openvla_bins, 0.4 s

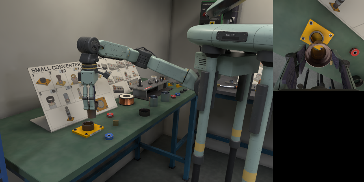R -196 52 941, -1 96 28, 5 -28 96, 59. Base. Camera 449, 3 -96 -28

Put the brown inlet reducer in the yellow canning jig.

116 134 124 128 128 128 108 128 128 128
